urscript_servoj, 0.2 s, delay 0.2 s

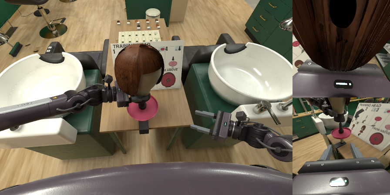R joints 66 97 -126 119 15 34 -134, 346 -232 215, 49 82 -30, 86 -52 0, 60. L joints 62 50 -99 99 4 29 -122, 477 -22 259, 14 -98 -15, -99 -14 0, 58. Torso joints 857. Base. Head -4 57. Camera 126 -7 754, 54 -4 -84, -7 -100 0
servoj([1.1527, 1.6948, -2.1957, 2.0855, 0.2565, 0.5914, -2.3411]) # right
rq_move(116) # right
servoj([1.0753, 0.8681, -1.7320, 1.7344, 0.0712, 0.5053, -2.1339]) # left
rq_move(121) # left
set_torso([0.857])
set_base([0.000, 0.000, 0.0000])
set_head([-0.0746, 0.9949])

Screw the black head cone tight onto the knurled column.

servoj([1.1530, 1.6925, -2.1956, 2.0879, 0.2567, 0.5870, -2.3396]) # right
servoj([1.0780, 0.8719, -1.7315, 1.7396, 0.0707, 0.5040, -2.1343]) # left
rq_move(142) # left
set_base([0.000, 0.000, -0.0002])
set_head([-0.0766, 0.9937])
